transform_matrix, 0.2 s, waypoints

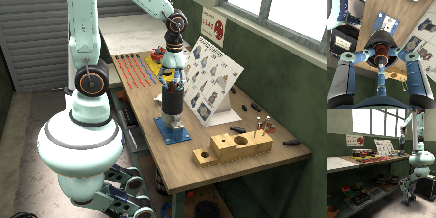R 260 -46 995, -1 0 -100, 99 -11 -1, 35, tips 0 -26 146, 22 12 146, -22 12 146. Base. Camera -81 -934 1509, 27 79 -55, 95 -32 0
matrix: 0.114 0.993 -0.013 0.260 0.994 -0.114 -0.002 -0.046 -0.003 -0.013 -1.000 0.995; gripper: 0.035; thumb: 0.000 -0.026 0.146; index: 0.022 0.012 0.146; middle: -0.022 0.012 0.146
base: 0.000 0.000 0.000

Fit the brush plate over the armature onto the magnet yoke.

matrix: 0.114 0.993 -0.013 0.260 0.994 -0.114 -0.002 -0.046 -0.003 -0.013 -1.000 0.997; gripper: 0.038; index: 0.023 0.013 0.146; middle: -0.024 0.014 0.146
